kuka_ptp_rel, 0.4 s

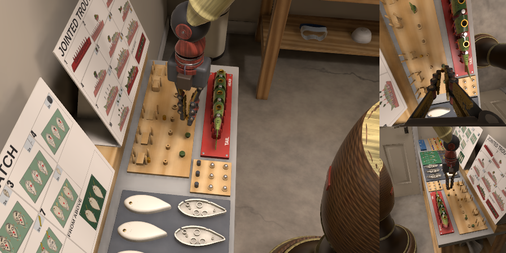R joints 4 21 34 92 1 32 -96, 582 -36 98, 0 1 -100, -100 -1 0, 9. Torso joints 331. Base. Camera 397 633 852, 17 -63 -76, -96 -28 2

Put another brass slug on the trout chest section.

PTP_REL {A1 9.97, A2 -3.15, A3 -0.21, A4 2.31, A5 0.32, A6 1.05, A7 -23.57}
GRIP(0.0)
